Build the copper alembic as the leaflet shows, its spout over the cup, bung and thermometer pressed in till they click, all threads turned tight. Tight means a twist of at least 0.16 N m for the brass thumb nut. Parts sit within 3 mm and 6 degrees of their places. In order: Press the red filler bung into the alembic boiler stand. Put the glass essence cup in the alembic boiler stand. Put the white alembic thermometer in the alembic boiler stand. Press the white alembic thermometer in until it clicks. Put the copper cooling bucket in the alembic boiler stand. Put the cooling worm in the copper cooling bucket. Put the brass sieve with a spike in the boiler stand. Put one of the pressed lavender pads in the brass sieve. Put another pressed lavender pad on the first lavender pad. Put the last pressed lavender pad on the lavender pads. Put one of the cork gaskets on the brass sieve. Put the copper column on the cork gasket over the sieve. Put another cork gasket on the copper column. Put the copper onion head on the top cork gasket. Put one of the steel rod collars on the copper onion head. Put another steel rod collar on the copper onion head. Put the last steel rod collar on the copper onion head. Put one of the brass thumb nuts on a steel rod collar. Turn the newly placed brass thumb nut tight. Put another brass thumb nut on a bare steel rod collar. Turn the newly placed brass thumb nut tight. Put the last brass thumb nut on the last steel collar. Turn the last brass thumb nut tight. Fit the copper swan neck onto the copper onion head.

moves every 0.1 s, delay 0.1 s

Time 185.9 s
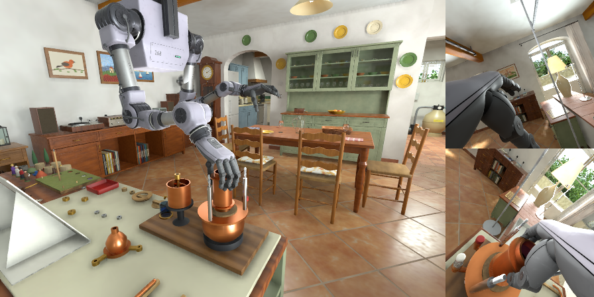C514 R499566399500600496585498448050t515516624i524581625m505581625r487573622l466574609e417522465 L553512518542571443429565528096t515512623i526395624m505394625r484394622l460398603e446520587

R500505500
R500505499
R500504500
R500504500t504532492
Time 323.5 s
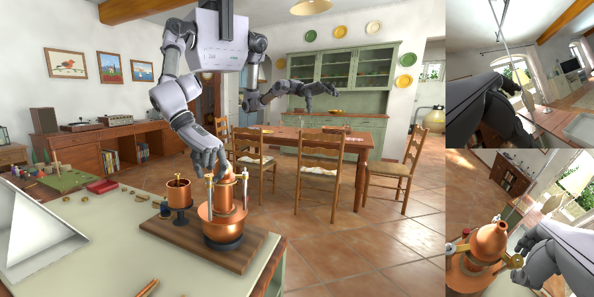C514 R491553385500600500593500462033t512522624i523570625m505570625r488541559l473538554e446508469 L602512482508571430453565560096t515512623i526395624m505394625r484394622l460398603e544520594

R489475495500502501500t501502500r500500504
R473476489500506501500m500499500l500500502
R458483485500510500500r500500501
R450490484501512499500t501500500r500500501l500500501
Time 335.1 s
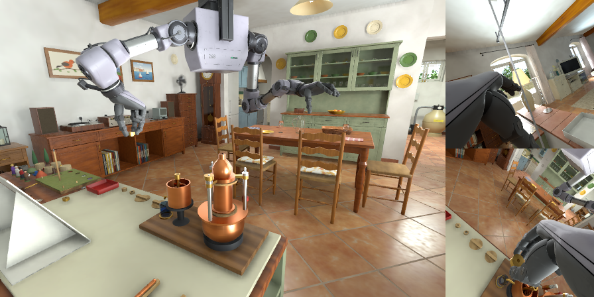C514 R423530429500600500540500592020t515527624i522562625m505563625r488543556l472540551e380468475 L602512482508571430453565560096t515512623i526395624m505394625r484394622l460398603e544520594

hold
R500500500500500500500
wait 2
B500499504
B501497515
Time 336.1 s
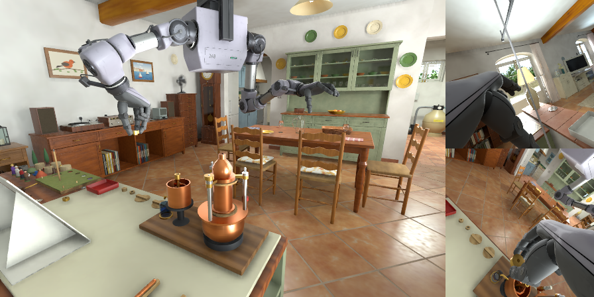C514 R433529421500600500530500595020t515527624i522562625m505563625r488543556l472540551e388468459 L606512491515571431447565555096t515512623i526395624m505394625r484394622l460398603e536520597

B505486573
B505486576
Rt501512497m500496499 B505486575
B505486572
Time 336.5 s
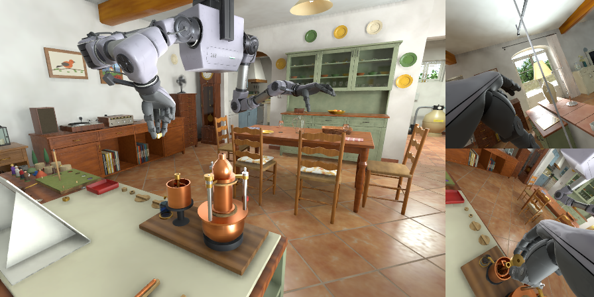C514 R458529407500600500509500600020t515527624i522562625m505563625r488543556l472540551e406468435 L613512511529571435437565543096t515512623i526395624m505394625r484394622l460398603e522520601

B505488565
B504490552
B503492540
B501495526
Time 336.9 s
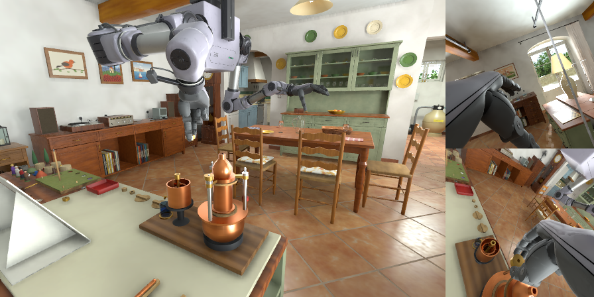C514 R481529399500600500492500600020t514527624i522562625m505563625r488543556l472540551e423468418 L615512529540571442431565531096t515512623i526395624m505394625r484394622l460398603e511520601

B500498511
hold
hold
hold
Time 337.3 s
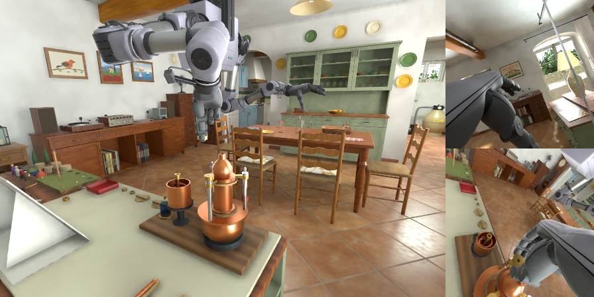C514 R485529398500600500488500599020t514527624i522562625m505563625r488543556l472540551e425468417 L615512532542571443429565529096t515512623i526395624m505394625r484394622l460398603e509520601

hold
R513504500500506500500
R526508500500512500500
R536511502500520500500
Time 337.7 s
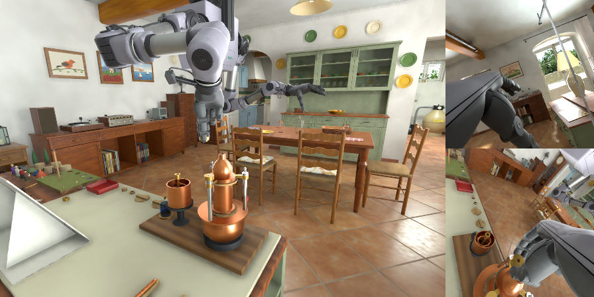C514 R490531398500600500497500600020t514527624i522562625m505563625r488543556l472540551e429475418 L615512532542571443430565529096t515512623i526395624m505394625r484394622l460398603e509520601

R540510501500525500500
R540510500500528500500
R540512501500529500500t503512497
R537520501500528500500
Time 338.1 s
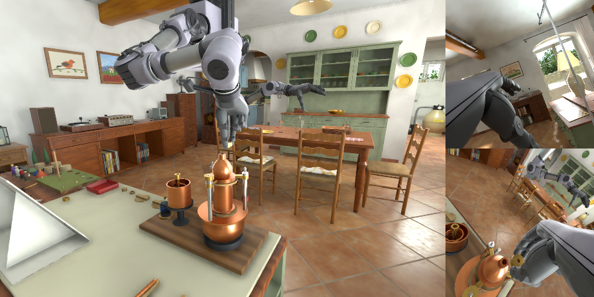C514 R507536398500600501535500594020t514527624i522562625m505563625r488543556l472540551e438487422 L615512532542571443430565528096t515512623i526395624m505394625r484394622l460398603e509520601

R532527501499525499500
R520529501499517499500
R508525500499508500500
R500515499
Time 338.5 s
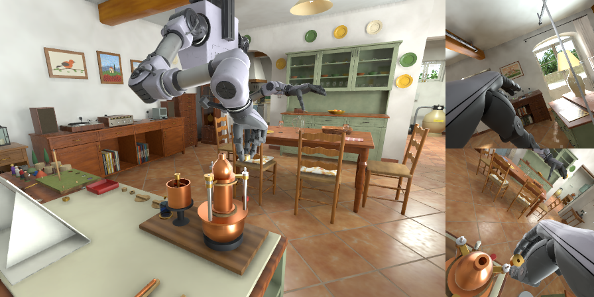C514 R516545399500600501557500582020t515527624i522562626m505563625r488543556l472540551e443494427 L615512532542571443430565529096t515512623i526395624m505394625r484394622l460398603e509520601

hold
R499501500
hold
hold
R500502500
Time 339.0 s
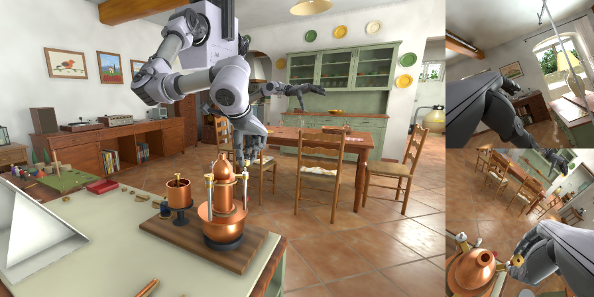C514 R516548398500600500557500582020t515527624i522562626m505563625r488543556l472540551e444496428 L615512532542571443430565529096t515512623i526395624m505394625r484394622l460398603e509520601

R499504500
R499505500
R499505500
R500506500
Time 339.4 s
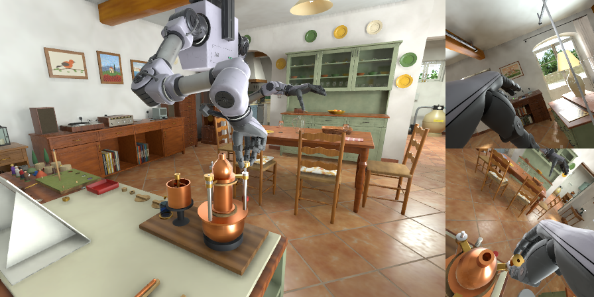C514 R515550398500600500557500582020t515527624i522562626m505563625r488543556l472540551e444497429 L615512532542571443429565529096t515512623i526395624m505394625r484394622l460398603e509520601

R500506500500500501500
R500506500
R500505499
hold
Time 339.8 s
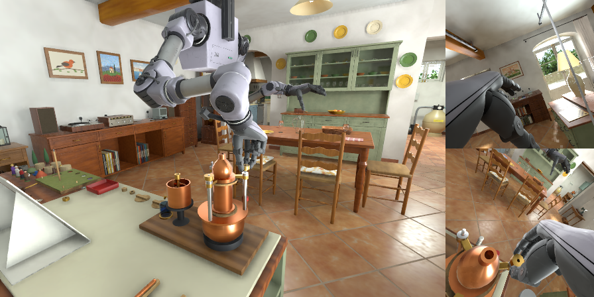C514 R515552399499600500557500582020t515528624i522562626m505563625r488543556l472540551e445499430 L615512532542571443430565529096t515512623i526395624m505394625r484394622l460398603e509520601

R500500500t500511497m500495498
hold
hold
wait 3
R499500498499523499500
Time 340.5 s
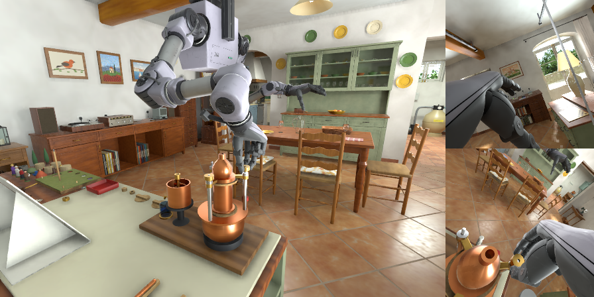C514 R515552399499600500557500582020t515528624i522562626m505563625r488543556l472540551e445499430 L615512532542571443430565529096t515512623i526395624m505394625r484394622l460398603e509520601

R499501498499546499500t501516496i499491498m500493498
R498501498499555499500t501517495i499490497
R499501499500556500500i499488497m500492497
R500501499500553499500t502515496i499487496
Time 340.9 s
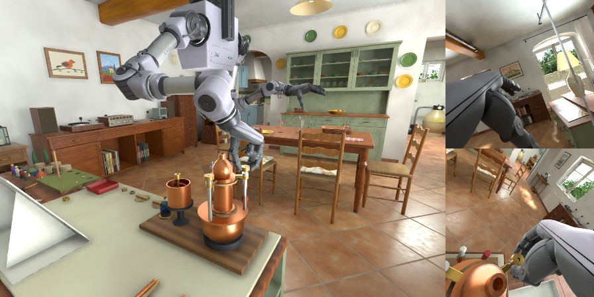C514 R515552398499600500594501535019t514530624i522564626m505563626r488543556l472540551e429492431 L615512532542571443429565529096t515512623i526395624m505394625r484394622l460398603e509520601

R500501499499553499500
R500501499499554499500i499488496m500492497
R500501499499556500500
R499501499499557500500
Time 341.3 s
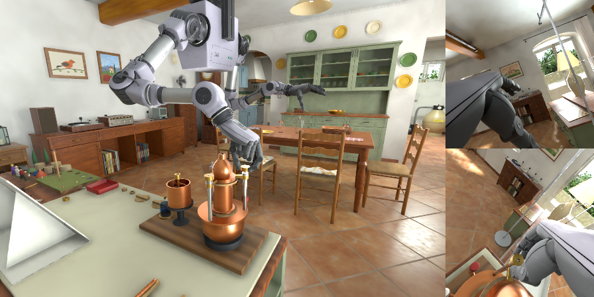C514 R516552398500600501587500451019t515529624i522563626m505562625r488543556l472540551e422501447 L615512532542571443429565529096t515512623i526395624m505394625r484394622l460398603e509520601

R499501499499558500500
R499501499499558501500
R499501499500559501500t502515496i499491497m500494498
R499501499500558501500t501507498i500496499m500497499
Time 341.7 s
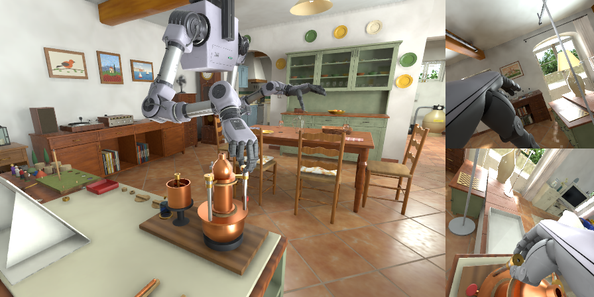C514 R516552398501600500533500406019t515528624i522562626m505562625r488543556l472540551e437515465 L615512532542571443430565529096t515512623i526395624m505394625r484394622l460398603e509520601

R499501499500556502500t500501500i500501500m500501500
R500500500499524502500t499500500
R500500500499478501500t500500499i500501500m500501500
R497501500500448501500t501500500i500501500m500501500
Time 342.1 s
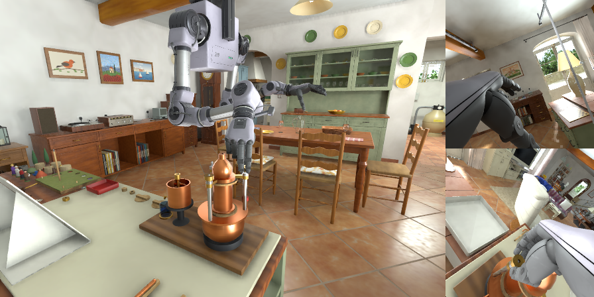C514 R516552398500600500483500401022t514526624i522563626m505564625r488543556l472540551e458522473 L615512532542571443430565528096t515512623i526395624m505394625r484394622l460398603e509520601

R498500500500438501500t500499500i500502500m500502500
R500499501500439500500t500496500i501506500m500506500r500499502l500499501
R501499502501438499500i501507500m500505500r500499505l500499504
R500499501501439499500t500498500i500504500r500497506l501497505
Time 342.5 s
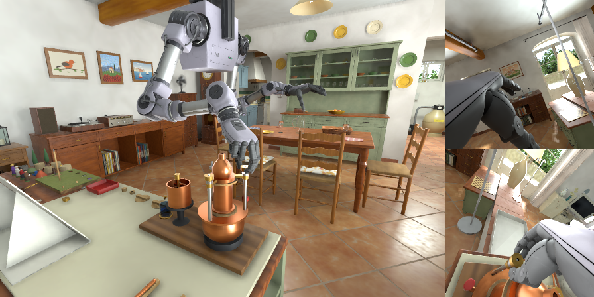C514 R515553398499600500571501430031t515523624i522569626m505568625r488542558l472539552e427508456 L615512532542571443429565529096t515512623i526395624m505394625r484394622l460398603e509520601

R500499500501441499500t500501500r500498506l501498506
R500499500501445499500i500499499r500499505l500499505
R500499499501445499500r500500504
R500499499501444499500t500501500i500499500
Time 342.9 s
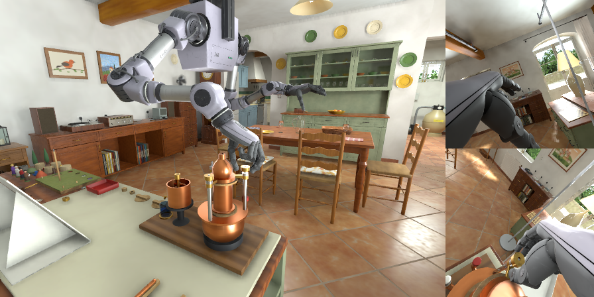C514 R515553398499600499600501503031t515523624i523570625m505569625r489540565l473537559e422491435 L615512532542571443429565529096t515512623i526395624m505394625r484394622l460398603e509520601

R501499500501441499500l500500501
R501498501501438500500t500502500i500499500m500497500
R501498500501437500500t500504500i500496500m500495500
R502498501502452500500t500504500i500495500m500495500
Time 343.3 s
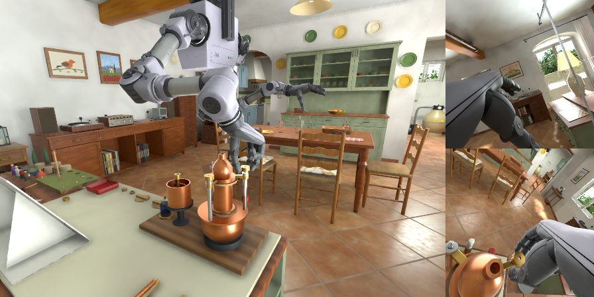C514 R515553398500600498564501577027t515525624i522568625m505567626r489540566l473537559e441497430 L615512532542571443430565528096t515512623i526395624m505394625r484394622l460398603e509520601

R501499501502495500500t500504500i500495500m500499500
R499500500500538501500t500504500i499494500
R497501500500558501500t501501500i500499500m500499500
R500500500500560500500t501506498i500495498m500494498r500500499l500500499
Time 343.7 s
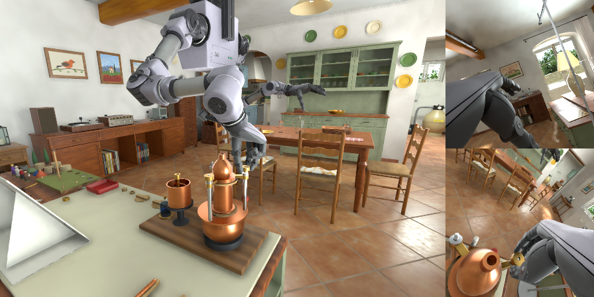C514 R515553398499600499583501555022t515529624i522566626m505566626r489540566l473537559e433494430 L615512532542571443429565529096t515512623i526395624m505394625r484394622l460398603e509520601

R501500500500558499500t501512496i499492497m500491497r500500497l500500497
R501500500500556498500t501515495i499490497m500490496
R501499500499555498500m500492497r500500497l500500497
R501499500499555499500m500492497r500500497l500500498
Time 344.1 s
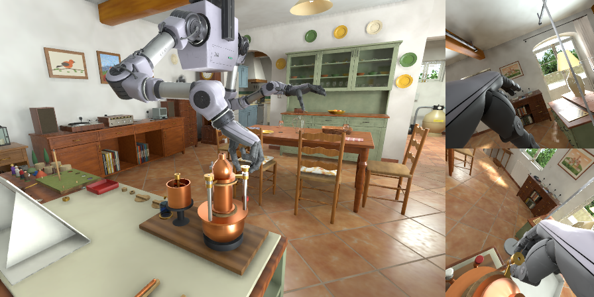C514 R515553398499600501599501487019t515530624i522565625m505564625r489540563l473537557e421491436 L615512532542571443429565529096t515512623i526395624m505394625r484394622l460398603e509520601

R501499499499558499500l500500498
R501499498499561500500r500500497l500500498
R501499498499562501500
R500499498499563501500t501514496i499492498m500494498r500500498l500500498
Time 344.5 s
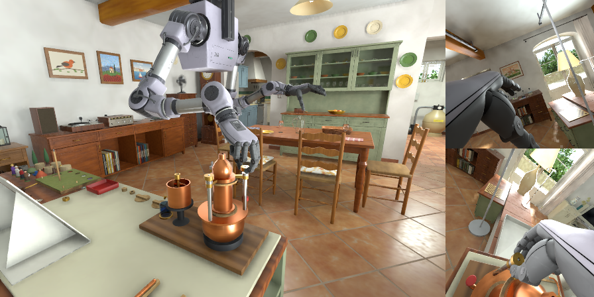C514 R515553398500600501548501412019t515529624i522564625m505563625r489540559l473537554e435514463 L615512533542571443430565529096t515512623i526395624m505394625r484394622l460398603e509520601

R500499499499563501500t501507498i500497499m500498499r500501500l500500499
R500499499499560501500t500501500i500501500m500501500r500500501l500500501
R500499499499544501500t500500499i500501500r500500502
R500499499500520502500t500500499i500501500m500501500
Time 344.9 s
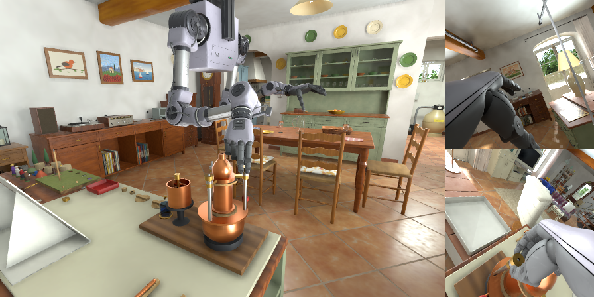C514 R516553398501600500470500404022t514528624i522565625m505564625r489540560l473537554e461522473 L615512532542571443430565528096t515512623i526395624m505394625r484394622l460398603e509520601

Rt501500500i500501500m500501500
Rt501500500i500503500m500502500
R500500500500499500500t501499500m500503500
R500500500500482500500
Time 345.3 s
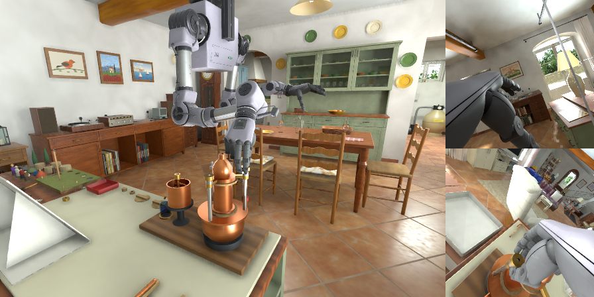C514 R515553398500600500466500406026t515526624i522568625m505566625r489540561l473537554e463522473 L615512532542571443430565529096t515512623i526395624m505394625r484394622l460398603e509520601

R501500500500458499500
R499500501500443499500
R499499501500438499500i500501500m500502500r500500502l500500502
R500499501500437499500r500500503l500500503
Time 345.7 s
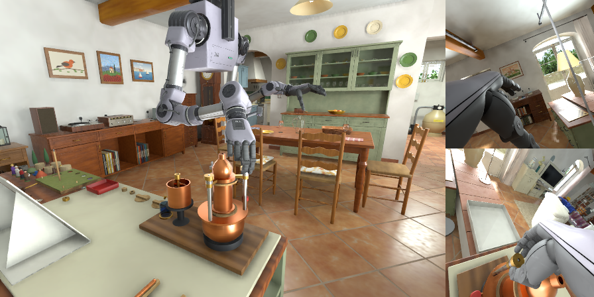C514 R516553398500600500534500406028t515526624i522569625m505568625r489540561l473537555e440517467 L615512532542571443429565529096t515512623i526395624m505394625r484394622l460398603e509520601

R500500501500437499500t500499501r500500504l500500504
R500500501500439499500r500500503
R500499501501442499500r500500502l500500502
R500499500501443499500
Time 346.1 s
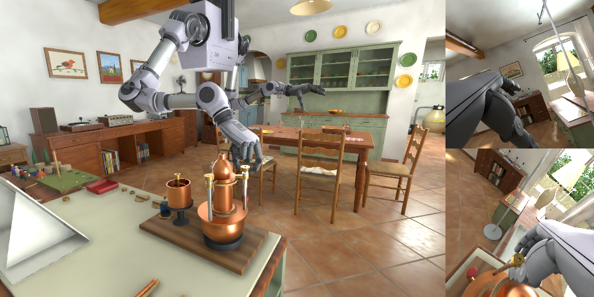C514 R516553399499600499590500457030t515525624i522569625m505569625r489540565l473537559e423503450 L615512532542571443429565529096t515512623i526395624m505394625r484394622l460398603e509520601

R499499499501445500500r500500501
R500499499501446500500
R500498500501442499500
R501498501502439499500t500503500i500498500m500498500
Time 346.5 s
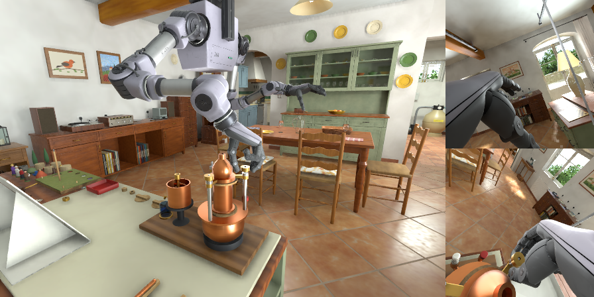C514 R515553398499600499590501543030t515525625i522569625m505569625r489540566l473537559e429492431 L615512532542571443430565529096t515512623i526395624m505394625r484394622l460398603e509520601

R501498501502437500500t500505500i500495500m500495500
R502498501502452500500t500505500
R501499501501495500500t500505500i500495500m500495500
R499501500500538501500t499500500i500495500m500495500
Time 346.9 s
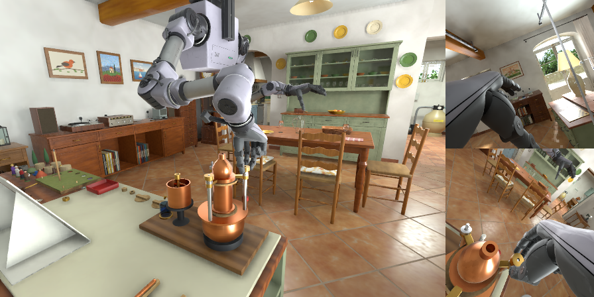C514 R516553398500600500554500584023t516527625i522565626m505564625r489540566l473537559e446499430 L615512532542571443430565528096t515512623i526395624m505394625r484394622l460398603e509520601

R498501501500558501500i500499500m500495500
R500500500500560499500t500504499i500497499m500498499
R500500500500559499500t502512497i500495498m500496498r500500498l500500499
R500500501500556499500t502518495i499492498m500493497r500500497l500500497
